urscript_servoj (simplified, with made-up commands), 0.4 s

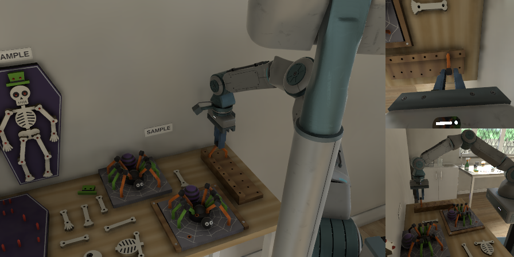R joints 18 56 40 75 -37 62 -78, 682 47 82, 0 0 -100, 97 25 0, 19. Torso joints 501. Base. Camera -430 365 846, 83 -17 -52, -18 -98 2
servoj([0.3123, 0.9732, 0.6987, 1.3043, -0.6409, 1.0882, -1.3569])
rq_move(212)
set_torso([0.501])
set_base([0.000, 0.000, 0.0000])

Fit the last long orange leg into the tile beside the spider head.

rq_move(255)
